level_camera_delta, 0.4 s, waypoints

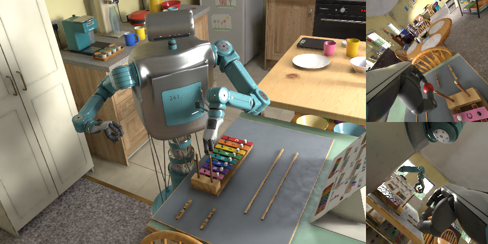R -366 918 1315, 67 65 -36, 57 -76 -31, 11, tips 17 28 107, 18 65 108, 6 43 74. L 26 877 1125, 0 100 -1, 28 1 96, 11, tips 17 -28 107, 18 -63 108, 7 -44 63. Base. Camera 1098, -5 54 84, 100 9 0

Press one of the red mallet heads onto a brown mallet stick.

R500500500500500500501t500499500i500501500m500500500 L500516499500500500489t501490495i503511495m500500500 B500500500
